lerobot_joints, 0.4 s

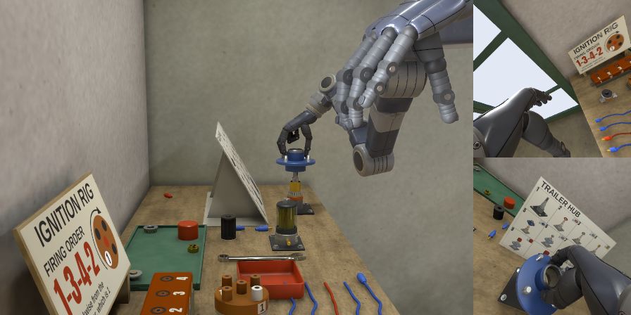R joints 100 44 -13 82 47 -106 -53, 187 -653 189, 0 0 -100, 96 -26 0, 46, tips 14 15 125, 24 76 126, 7 76 126, -10 43 56, -22 42 51. L joints 82 87 -46 98 84 -98 12, 427 408 411, 0 0 -100, -100 0 0, 96, tips 15 12 123, 21 -106 124, 4 -106 125, -13 -107 122, -28 -104 102. Torso joints 671. Base. Camera 702 902 461, -20 -96 -17, -98 21 0
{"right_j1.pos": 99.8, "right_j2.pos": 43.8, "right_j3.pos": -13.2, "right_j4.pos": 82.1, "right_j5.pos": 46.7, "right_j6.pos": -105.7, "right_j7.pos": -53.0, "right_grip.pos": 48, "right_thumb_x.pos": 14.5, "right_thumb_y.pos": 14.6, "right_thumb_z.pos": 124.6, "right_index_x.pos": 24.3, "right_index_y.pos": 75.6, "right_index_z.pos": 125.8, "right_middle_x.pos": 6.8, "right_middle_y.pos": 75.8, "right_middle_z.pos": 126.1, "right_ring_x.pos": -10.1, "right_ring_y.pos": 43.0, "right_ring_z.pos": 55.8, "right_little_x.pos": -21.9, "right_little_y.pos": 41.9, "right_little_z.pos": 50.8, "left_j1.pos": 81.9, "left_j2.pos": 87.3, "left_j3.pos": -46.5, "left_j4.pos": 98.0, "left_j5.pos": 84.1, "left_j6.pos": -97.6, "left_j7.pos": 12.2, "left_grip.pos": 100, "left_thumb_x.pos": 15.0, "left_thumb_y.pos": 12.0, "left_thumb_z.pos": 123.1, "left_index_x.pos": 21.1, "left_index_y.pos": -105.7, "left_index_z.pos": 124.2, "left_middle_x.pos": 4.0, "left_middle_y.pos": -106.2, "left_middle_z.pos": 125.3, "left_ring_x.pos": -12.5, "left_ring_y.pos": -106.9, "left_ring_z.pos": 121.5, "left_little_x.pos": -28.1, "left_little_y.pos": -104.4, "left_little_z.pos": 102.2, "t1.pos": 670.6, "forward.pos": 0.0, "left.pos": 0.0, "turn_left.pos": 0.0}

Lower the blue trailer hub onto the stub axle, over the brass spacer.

{"right_j1.pos": 95.9, "right_j2.pos": 37.3, "right_j3.pos": -7.1, "right_j4.pos": 80.7, "right_j5.pos": 40.7, "right_j6.pos": -101.9, "right_j7.pos": -59.5, "right_grip.pos": 32, "right_thumb_x.pos": 17.9, "right_thumb_y.pos": 52.6, "right_thumb_z.pos": 113.6, "right_index_x.pos": 21.7, "right_index_y.pos": 55.7, "right_index_z.pos": 120.8, "right_middle_x.pos": 6.1, "right_middle_y.pos": 55.7, "right_middle_z.pos": 119.0, "right_ring_x.pos": -10.2, "right_ring_y.pos": 43.6, "right_ring_z.pos": 55.2, "right_little_x.pos": -21.5, "right_little_y.pos": 41.9, "right_little_z.pos": 50.7, "left_j1.pos": 82.1, "left_j2.pos": 87.2, "left_j3.pos": -46.4, "left_j4.pos": 97.9, "left_j5.pos": 84.1, "left_j6.pos": -97.6, "left_j7.pos": 11.9, "left_grip.pos": 100, "left_thumb_x.pos": 15.0, "left_thumb_y.pos": 12.0, "left_thumb_z.pos": 123.1, "left_index_x.pos": 21.1, "left_index_y.pos": -105.7, "left_index_z.pos": 124.2, "left_middle_x.pos": 4.0, "left_middle_y.pos": -106.2, "left_middle_z.pos": 125.3, "left_ring_x.pos": -12.5, "left_ring_y.pos": -106.9, "left_ring_z.pos": 121.5, "left_little_x.pos": -28.1, "left_little_y.pos": -104.4, "left_little_z.pos": 102.2, "t1.pos": 670.1, "forward.pos": 0.0, "left.pos": 0.0, "turn_left.pos": 0.0}
